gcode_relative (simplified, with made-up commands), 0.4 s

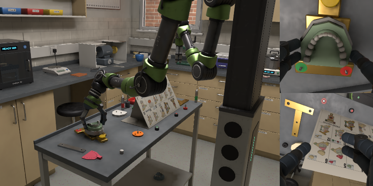R 381 -463 334, 0 0 -100, -41 91 0, 48, tips 0 -34 146, 12 32 147, -12 32 147. L 544 148 65, -2 -2 -100, 33 94 -2, 76, tips 0 46 145, 12 -47 147, -12 -47 147. Base. Camera -286 1003 590, 52 -80 -29, -83 -55 2

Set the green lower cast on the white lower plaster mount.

T1 G91 G1 X0.0 Y0.0 Z0.0 A0.0 B0.0 C0.0 S48.8
T2 G91 G1 X0.2 Y0.1 Z29.2 A0.0 B0.0 C0.0 S88.0
T2 M100 (thumb) 0.0 7.4 0.0
T2 M100 (index) 0.0 -4.1 0.0
T2 M100 (middle) 0.0 -4.1 0.0
